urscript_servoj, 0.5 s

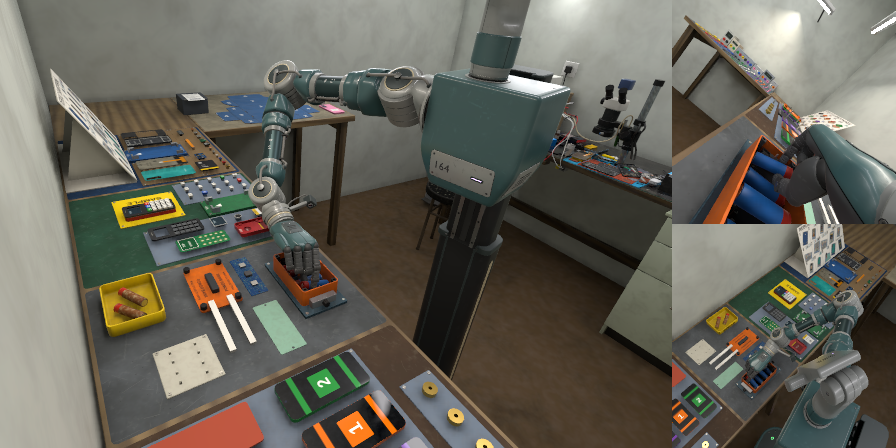R joints 51 82 -95 118 -15 30 53, 334 -149 41, 17 47 -86, 11 86 50, 7, tips 15 33 123, 15 65 126, 7 45 63, -10 43 56, -22 42 51. Torso joints 744. Base. Camera 792 325 591, -64 -57 -52, -70 71 8
servoj([0.8890, 1.4380, -1.6657, 2.0550, -0.2535, 0.5288, 0.9322])
rq_move(236)
set_thumb([0.015, 0.033, 0.123])
set_index([0.015, 0.065, 0.126])
set_middle([0.007, 0.045, 0.063])
set_ring([-0.010, 0.043, 0.056])
set_little([-0.022, 0.042, 0.051])
set_torso([0.744])
set_base([0.000, 0.000, 0.0000])

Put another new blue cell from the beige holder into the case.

servoj([0.9977, 1.4629, -1.6563, 2.0979, -0.5073, 0.6052, 1.2220])
rq_move(255)
set_thumb([0.019, 0.063, 0.110])
set_index([0.021, 0.033, 0.111])
set_middle([0.006, 0.043, 0.070])
set_ring([-0.010, 0.040, 0.061])
set_little([-0.021, 0.040, 0.056])
